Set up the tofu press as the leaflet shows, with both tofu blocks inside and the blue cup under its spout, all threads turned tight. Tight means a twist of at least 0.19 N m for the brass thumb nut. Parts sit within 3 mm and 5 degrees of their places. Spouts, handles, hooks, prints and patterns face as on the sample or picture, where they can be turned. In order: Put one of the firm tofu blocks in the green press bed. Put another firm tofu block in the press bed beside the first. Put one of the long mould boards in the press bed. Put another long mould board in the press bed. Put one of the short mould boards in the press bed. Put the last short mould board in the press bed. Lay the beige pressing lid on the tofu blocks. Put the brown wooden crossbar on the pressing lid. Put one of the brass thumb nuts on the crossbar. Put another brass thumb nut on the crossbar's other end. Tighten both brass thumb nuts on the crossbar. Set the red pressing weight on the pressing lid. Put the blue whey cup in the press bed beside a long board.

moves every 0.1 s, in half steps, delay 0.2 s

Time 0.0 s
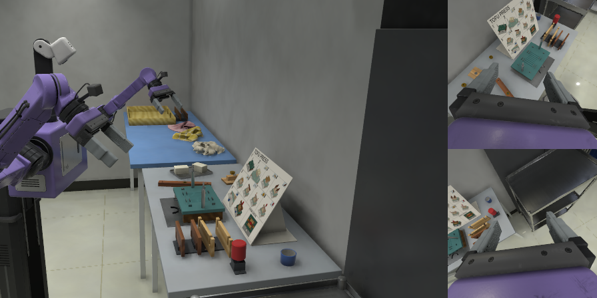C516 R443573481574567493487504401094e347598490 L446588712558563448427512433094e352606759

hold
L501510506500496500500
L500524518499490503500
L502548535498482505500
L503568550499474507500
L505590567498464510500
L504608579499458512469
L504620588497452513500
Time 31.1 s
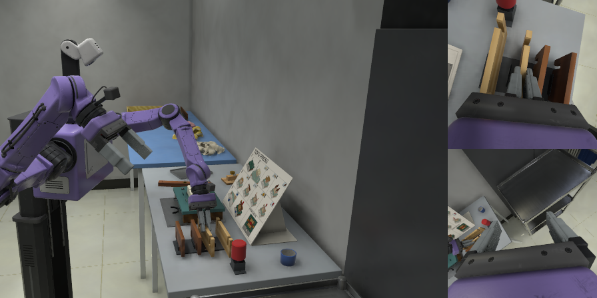C516 R456573470573567486478504403094e360598487 L492672581518582445405500469011e449588677

L500482500
L500460500
L497424504e488454515
L494394510e482438527
L477388539500502500500e474426556
L457400566e468424583
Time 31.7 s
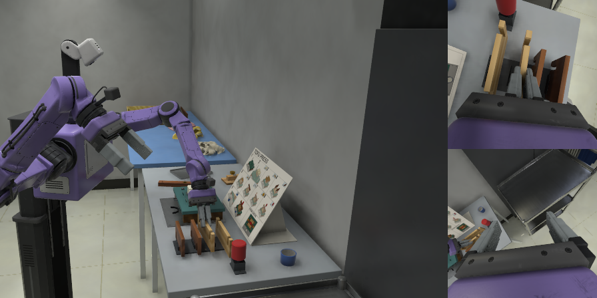C516 R456573470573567486478504403094e360598487 L492666581518582445405500469011e448585678

L439424598e460428607
L431444617498504501500e452440623
L431460631
L435470638501504502500
L441478641501504502500
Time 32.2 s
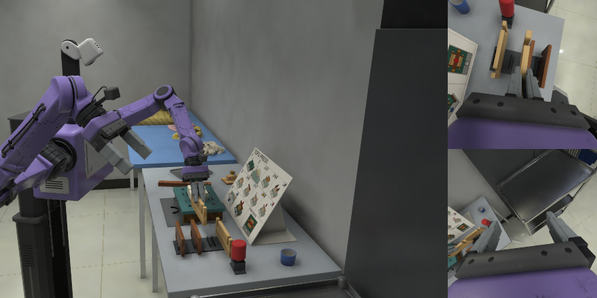C516 R456573470573567486478504403094e360598487 L483649596518581445405500470011e442571693

L448486645
L455492646501504502500
L461498649501504502500
L470504649501504502500e405552628
L477512650501504502500
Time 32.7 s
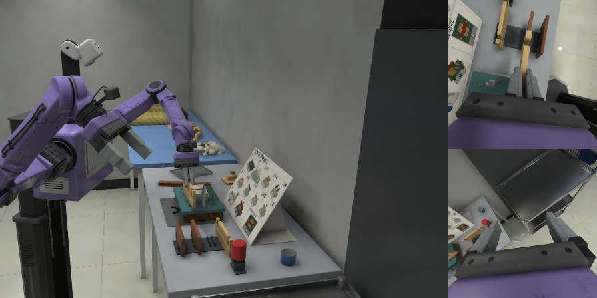C516 R456573470573567486478504403094e360598487 L472645623516581444404500472011e428569721

L482526641501504502500
L487540625
L491552589
L497556551
L497542521
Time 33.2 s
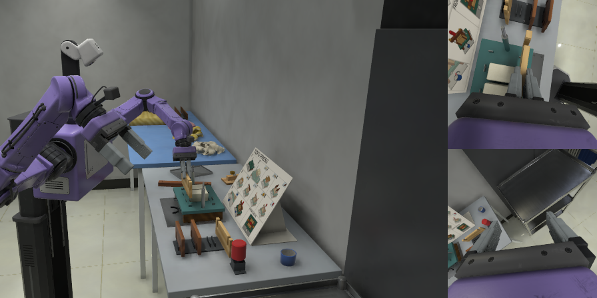C516 R456573470573567486478504402094e360598487 L468648651515581444403500474011e410582743

L498526505
hold
hold
hold
L501500502
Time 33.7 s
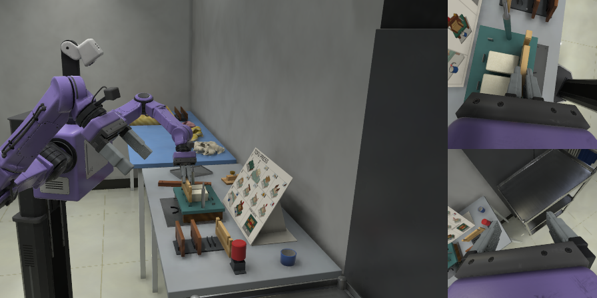C516 R456573470573567486478504403094e360598487 L468655655514582444403500475011e407587747

L501500502500502500500
hold
L500502500
L502508499
L502514499
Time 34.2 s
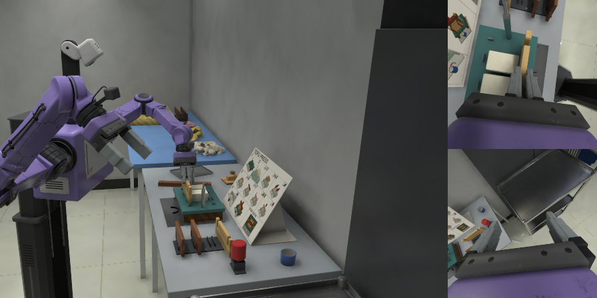C516 R456573470573567486478504403094e360598487 L468655655514582444403500475011e407587747

L500520500
L500522500
L500518500
L500512500
hold
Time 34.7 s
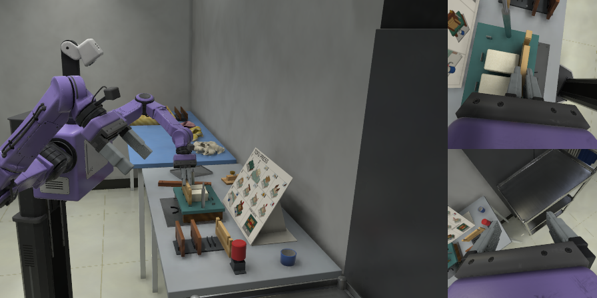C516 R456573470573567486478504403094e360598487 L468658655514582444403500475011e408588746

hold
hold
L500502500500500500510
hold
hold
hold
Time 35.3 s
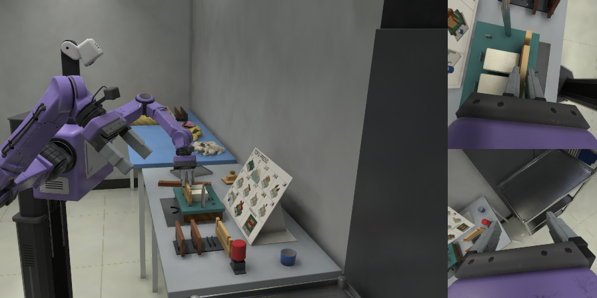C516 R456573470573567486478504403094e360598487 L468659655514582444403500475021e408588746

L500490500
L500474500
L503446496
L508416485
L520396465
L534396438
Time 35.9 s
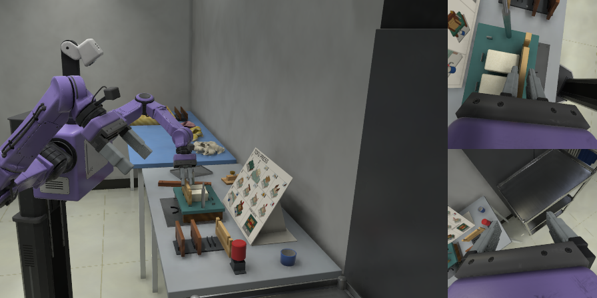C516 R456573470573567486478504403094e360598487 L468656655514582444403500475021e408587746

L547414411499500498500
L559442390497498499500
L566468377497498499504
L569494371
L569514369e595476381
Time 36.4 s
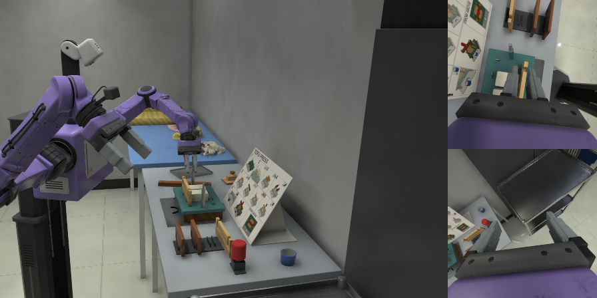C516 R456573470573567486478504403094e360598487 L475639643514582444403500475021e415576738

L567532370496498497500e590494381
L566546373495498498500e584512382
L564558378e578528383
L564568383
L562576388496498497500
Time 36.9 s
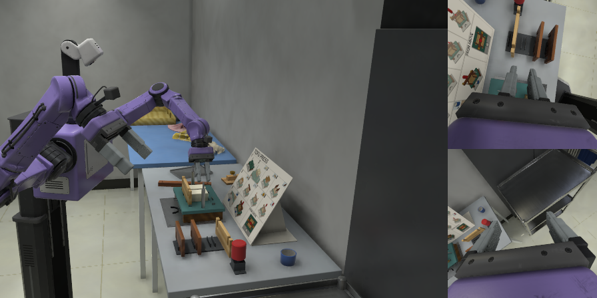C516 R456573470573567486478504403094e360598487 L488640618515581444403500474025e434571715

L560580392
L557580400
L548572413
L539560431
L528544453
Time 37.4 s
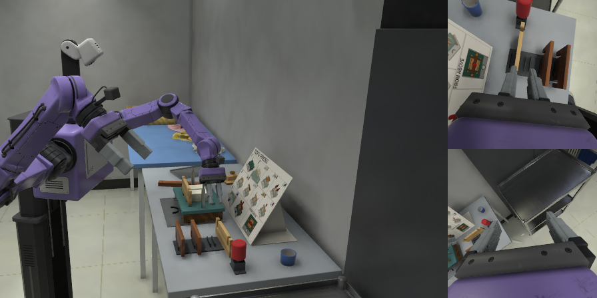C516 R456573470573567486478504403094e360598487 L500654596515580443404499474025e446581693

L516526474
L509514491499498498500
hold
hold
hold
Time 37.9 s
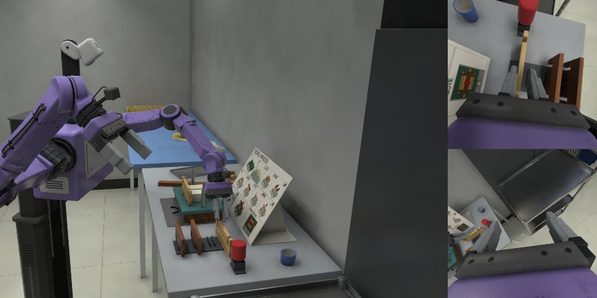C516 R456573470573567486478504403094e360598487 L506662587516580442404500473025e449590682

hold
hold
L503512492
L505524484
L509538473
L509542469
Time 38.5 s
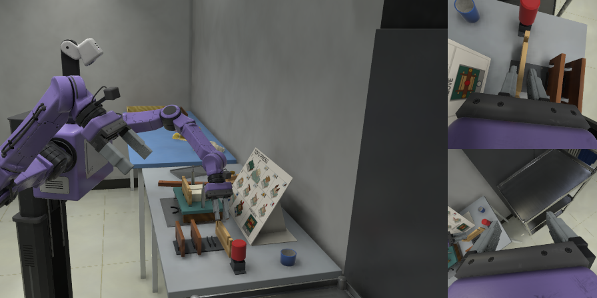C516 R456573470573567486478504403094e360598487 L506663586517580442404500473025e449590682

L507542470
L505534475
L504522482
L503512492
hold
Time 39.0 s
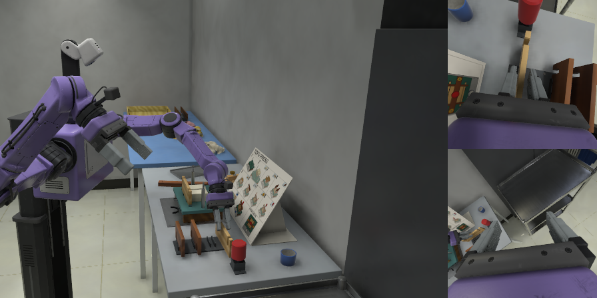C516 R456573470573567486478504403094e360598487 L508671581516580442404500473025e450597675

L500502500498500501475
hold
L500500500
hold
L500498500
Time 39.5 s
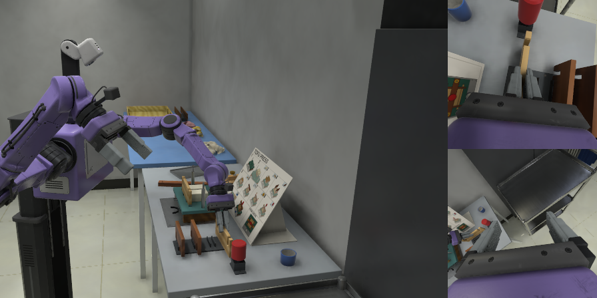C516 R456573470573567486478504403094e360598487 L508672580516580442404500473011e450599674

L500486500
L501466502
L501432506e495452512
L502404517
L504396547
L505402580
L503418608
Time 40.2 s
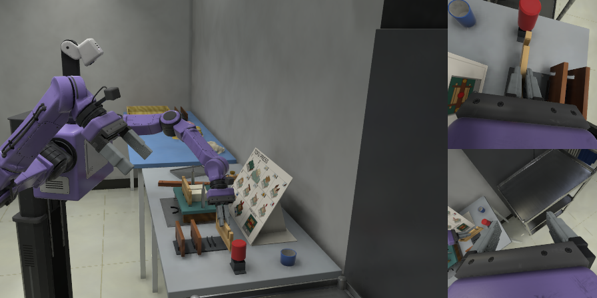C516 R456573470573567486478504403094e360598487 L508664581516579442404500473011e450593675

L502428624500502500500
L497440631
L491448634
L484458638e459472615
L481466640e450478615
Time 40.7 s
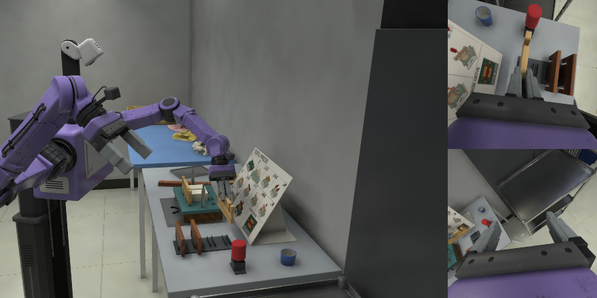C516 R456573470573567486478504403094e360598487 L509648600517579441404500473011e447583694

L474476640501502502500
L468486641
L463498640
L457506638500502500500
L452518636
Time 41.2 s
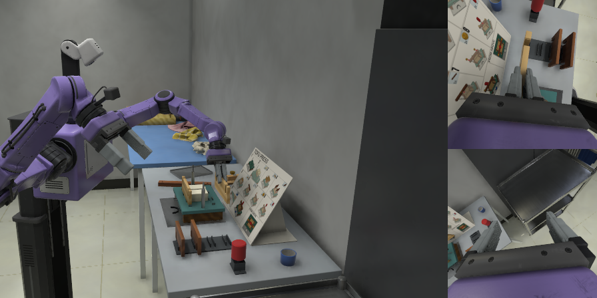C516 R456573470573567486478504403094e360598487 L505641627516579441404500474011e437579716

L448528632
L450546619501502502500
L454558599
L467566568501502502500
L481560539
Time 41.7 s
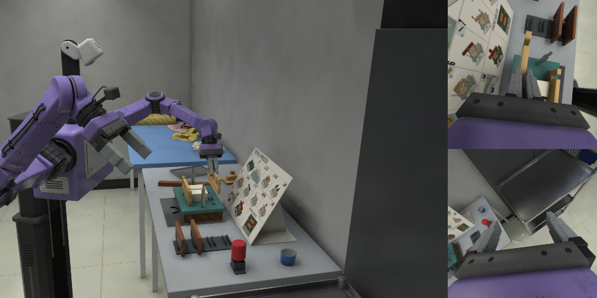C516 R456573470573567486478504403094e360598487 L496644652516579441403501474011e422584736

L494542514
hold
hold
hold
hold
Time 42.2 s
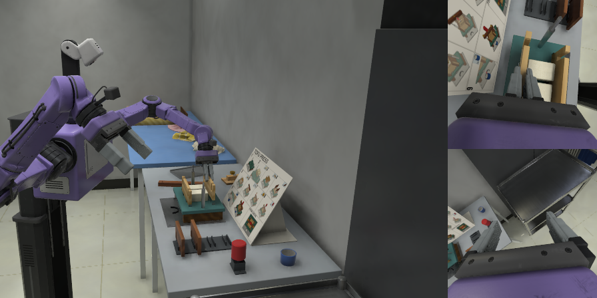C516 R456573470573567486478504403094e360598487 L492654661515579441403500475011e418589741

hold
L498504501
L498508501
L498514501
L500520500
L500524500
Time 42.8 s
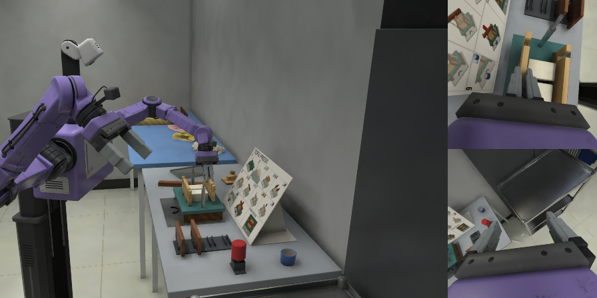C516 R456573470573567486478504403094e360598487 L492655661515580441403500475011e418590741

L500520500
L500512500502500499500
hold
hold
hold
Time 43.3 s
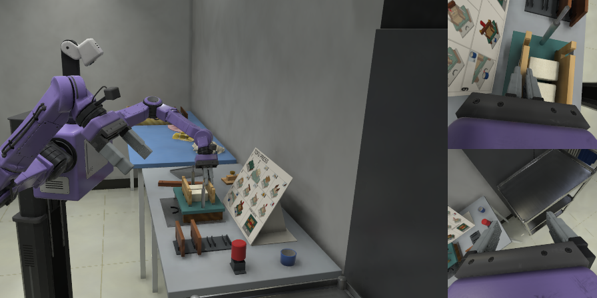C516 R456573470573567486478504403094e360598487 L492659661515580442403500475011e419590741

hold
L500502500501500502514
hold
hold
hold
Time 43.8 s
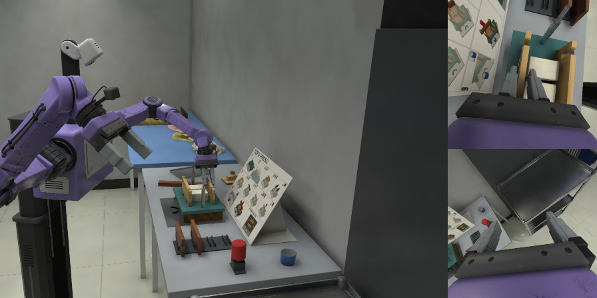C516 R456573470573567486478504403094e360598487 L492659661515580442403500475025e419590741

L501490502
L501476502
L500448496
L496416484e490470498
L493396459e498456487
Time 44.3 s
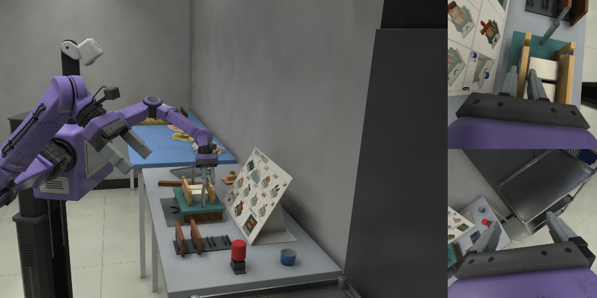C516 R456573470573567486478504403094e360598487 L492657661515580442403500475025e419590741

L489396429
L484414401
L482440379
L480468367
L479494361500502500500
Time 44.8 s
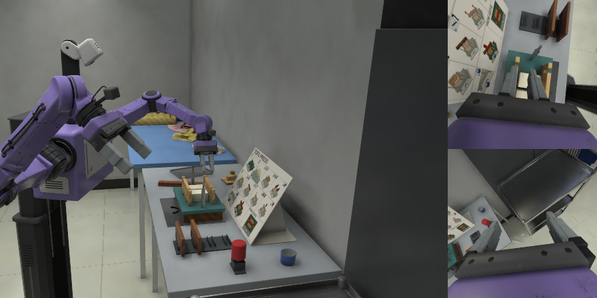C516 R455573470573567486478504403094e360598487 L490639650515580442403500475025e419582738

L478516359
L478532359500500500500
L478548363500500500500e560478396
L479558365
L479568369
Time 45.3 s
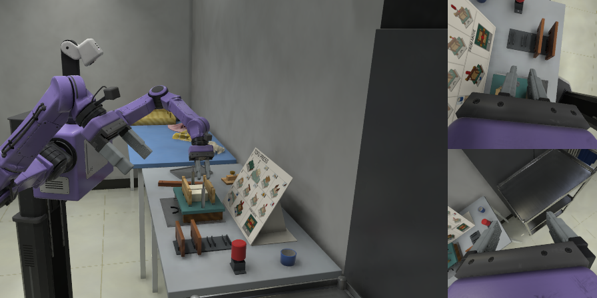C516 R456573470573567486478504403094e360598487 L487640623514581443403500475025e430575723

L481574373
L482576379500500500500
L482578388
L485570403
L487560421
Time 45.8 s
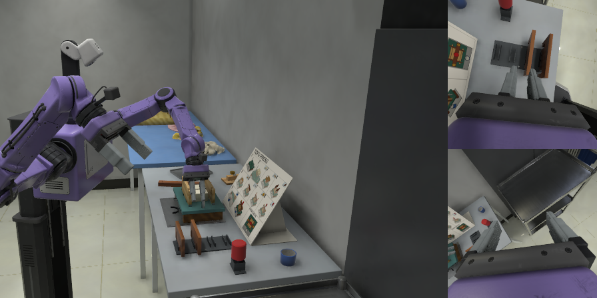C516 R456573470573567486478504403094e360598487 L483653598514581443403500476025e441574701

L493542445
L496526470
hold
hold
hold
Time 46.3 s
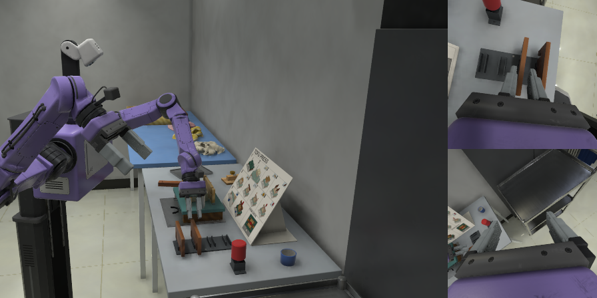C516 R456573470573567486478504403094e360598487 L481662585514581443403500476025e446578686

hold
L503512492e501500484
L504524482e504510473
L507538474
L507544470
L508542471
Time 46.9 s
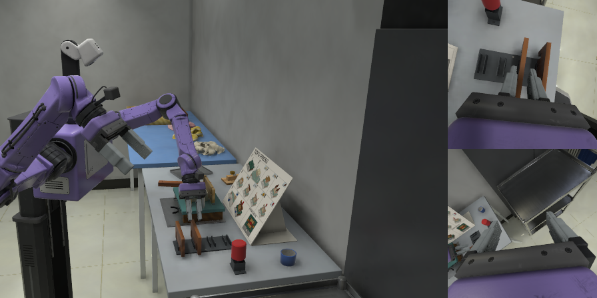C516 R456573470573567486478504403094e360598487 L481664584514581443403500476025e446579683

L505536475
hold
L503512492
hold
L500502500500500500475
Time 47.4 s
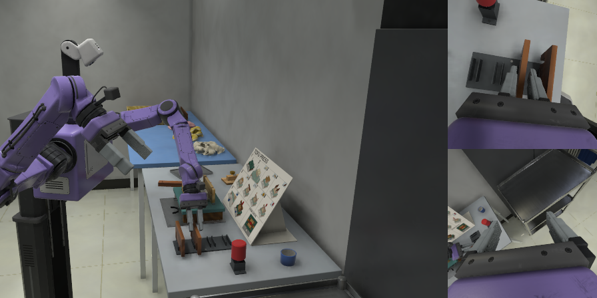C516 R456573470573567486478504403094e360598487 L483672579514581443403500476025e448584677

hold
hold
hold
L500496500
L500482500
L500462500
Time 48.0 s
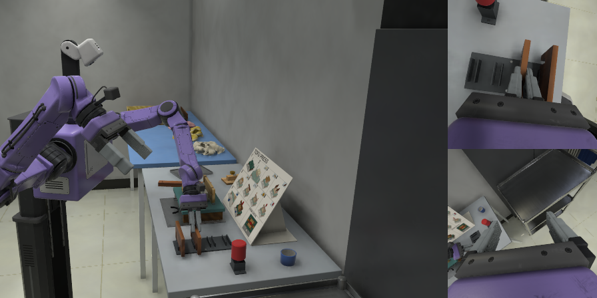C516 R456573470573567486478504403094e360598487 L483672579514581443403500476010e448585677

L501428502500498500500
L501398506500496500500
L502380521500486500500
L504378538500474500500e454400530
L505394554500462500500e441390525
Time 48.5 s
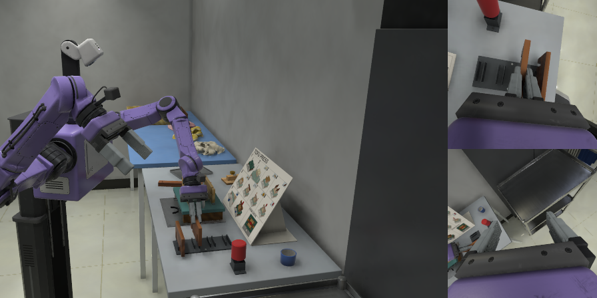C516 R456573470573567486478504403094e360598487 L483661579515581443403500474010e447580679

L505412563500454500500e433390518
L506426569500450500500
L506434571500448500500
L507440572500448500500
L506446573500448500500
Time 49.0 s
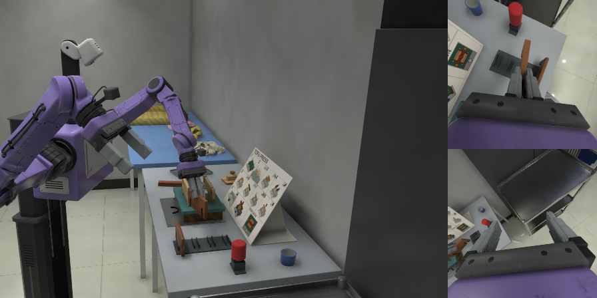C516 R456573470573567486478504403094e360598487 L484642590529581449413500450010e436561684

L506450573500448500500
L506456573502450499500
L506460573502450499500
L506464575500450500500e425454484
L505470576500448500500e428460480
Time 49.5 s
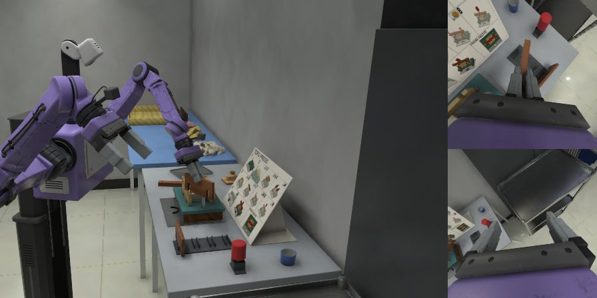C516 R456573470573567486478504403094e360598487 L485632604545581462435500424010e421546685

L505474576501448502500e433466478
L504478574501448502500e439472477
L504484574500448500500e446478478
L502490575502448499500e456484484
L500494576502448499500e467488492
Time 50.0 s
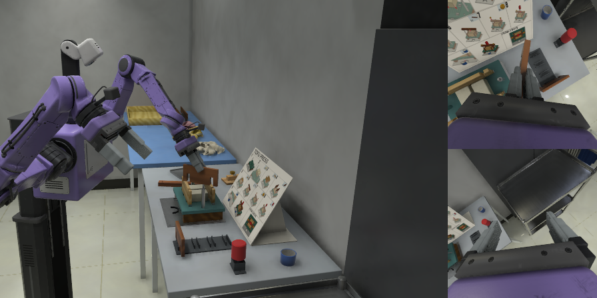C516 R456573470573567486478504403094e360598487 L486626618555581479465500406010e407538682

L500498576502450499500e479492497
L500504576500450500500e487496500
L500512576500450500500e496498502
L501522573500450500500e506502499
L498546564500456500500e525508496
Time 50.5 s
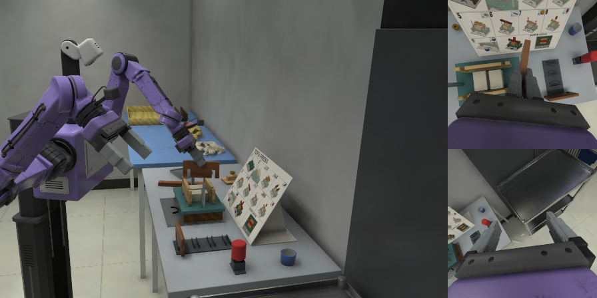C516 R456573470573567486478504403094e360598487 L486626633559581499499500400010e401535680

L499570552500464500500e537514484
L499578534
L500568518
L498544505
hold
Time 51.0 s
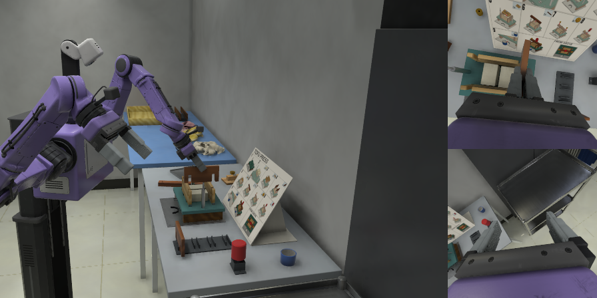C516 R456573470573567486478504403094e360598487 L486636644557581514524500403010e405537678

L498508501500500500500
L500502500
hold
hold
L499500498
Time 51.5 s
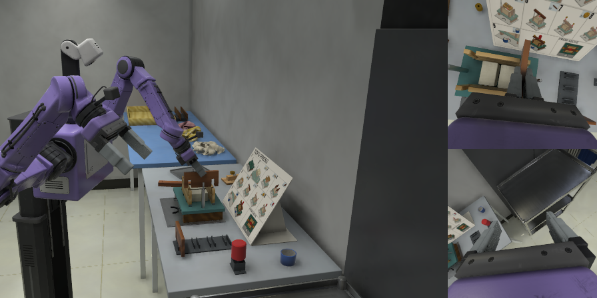C516 R456573470573567486478504403094e360598487 L485641644557581514525500403010e407538675

L499502498
L499508498
L500516500
L500524500
L498532501
L498542501
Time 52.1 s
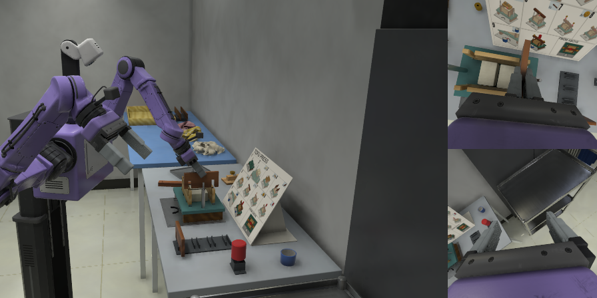C516 R456573470573567486478504403094e360598487 L486642644557581514524500403010e408539675

L498550501
L498560501e522520455
L500562500e523524453
L500558500e525524461
L500546500e524522477
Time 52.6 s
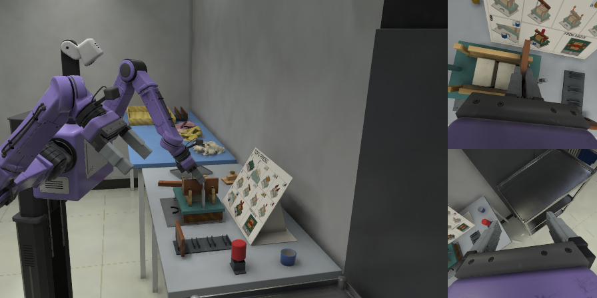C516 R456573470573567486478504403094e360598487 L485650644557581514525500403010e411541669

L500530500e522516495
L498518501e519510506
hold
hold
L500500500
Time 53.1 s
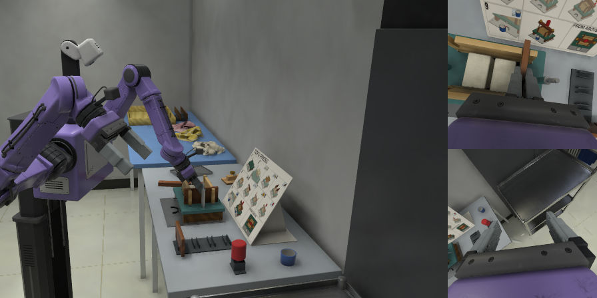C516 R456573470573567486478504403094e360598487 L486658644557581514525500403010e416545665

hold
hold
hold
L501500502500500500514
hold
hold
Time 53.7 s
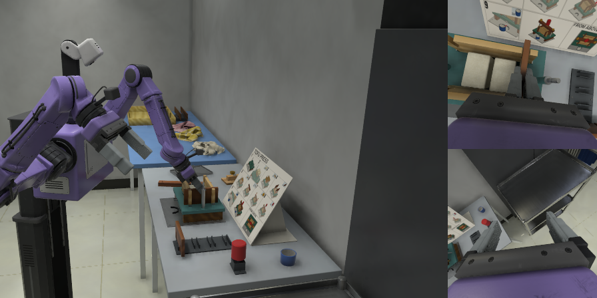C516 R456573470573567486478504403094e360598487 L485659644557581514525500403010e417545666

hold
L500498500
L498484501
L497464499
L496428497
L494402492500506500500
L486406476500518500500
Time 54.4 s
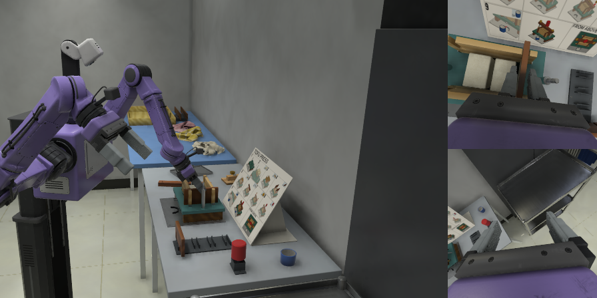C516 R456573470573567486478504403094e360598487 L485657644557581514525500403024e416544667

L473428460500532500500
L466460446501544502500e470482533
L461484437501548502500e482490522
L462500434501550502500e500500522
L464510433500552500500e516506528
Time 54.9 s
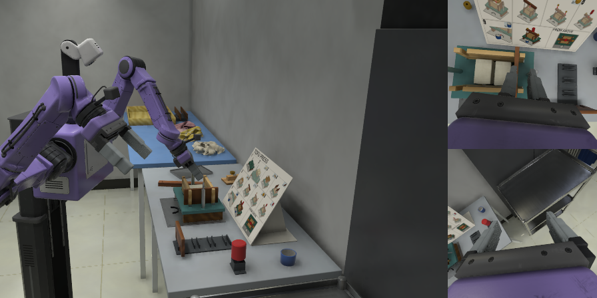C516 R456573470573567486478504403094e360598487 L482642639558581507512500401024e408538677

L469514433500552500500
L469516433500552500500
L471518429498550501500
L473520429499550503500
L476522429499550503500
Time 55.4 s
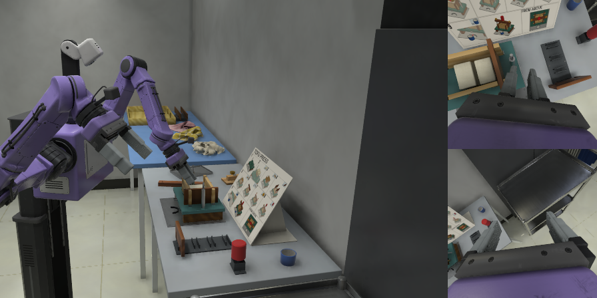C516 R456573470573567486478504403094e360598487 L476643626557581487477501403024e410539681

L478524430500552500500
L481526431500552500500
L480528429500552500500e534522478
L484530428500552500500e534524474
L486532427500550500500e535528471
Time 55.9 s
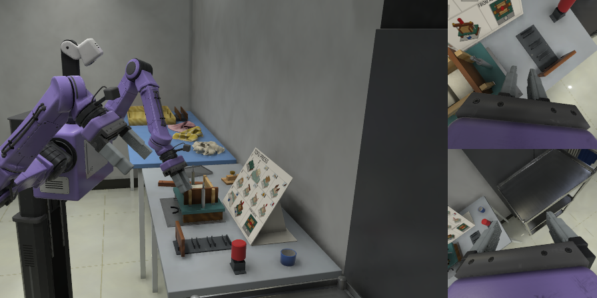C516 R456573470573567486478504403094e360598487 L471647612549582469446501416024e416542680

L488532428500550500500e545536478
L488534428499550503500
L491536428498552501500
L492536430498550501500
L495536433500548500500
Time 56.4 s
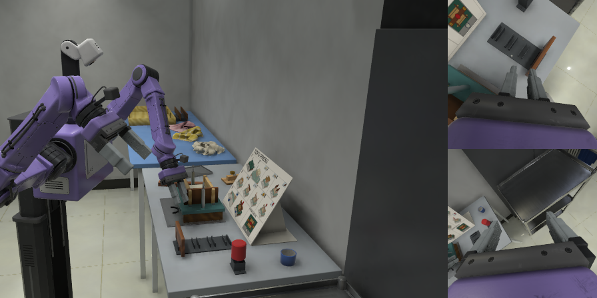C516 R456573470573567486478504403094e360598487 L468654598535582455421501439024e424548675

L496534439500544500500
L499530449500538500500
L498526461500532500500
L500516473
hold
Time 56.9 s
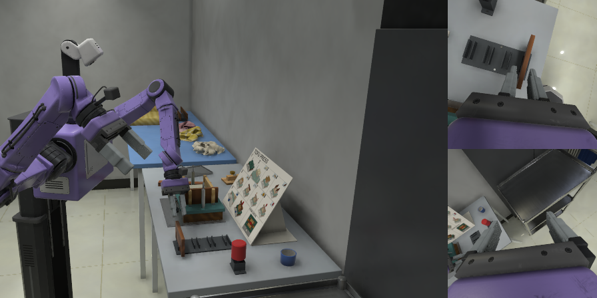C516 R456573470573567486478504403094e360598487 L467661585519582447406500466024e439565678

L499502494
hold
hold
L503512492498502501500
L505526484
